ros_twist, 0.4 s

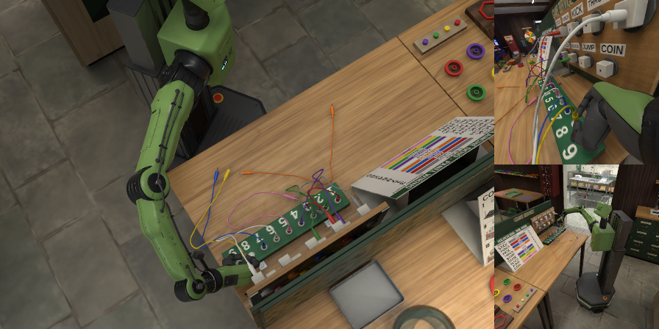R 421 -521 885, -13 65 -75, 98 20 0, 1, tips 15 35 106, 19 57 108, 6 45 62, -10 43 56. Base. Camera 657 -797 2512, -20 31 -93, 91 41 -6

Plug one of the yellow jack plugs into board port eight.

twist: {linear: {x: 0.023, y: 0.039, z: -0.009}, angular: {x: 0.01, y: -0.01, z: 0.01}}
gripper: {position: 0.000}
thumb: {thumb_x: 0.001, thumb_y: -0.013, thumb_z: 0.007}
index: {index_x: -0.002, index_y: 0.011, index_z: 0.008}
middle: {middle_x: 0.000, middle_y: 0.000, middle_z: 0.000}
ring: {ring_x: 0.000, ring_y: 0.000, ring_z: 0.000}
cmd_vel: {linear: {x: 0.000, y: 0.000}, angular: {z: 0.000}}
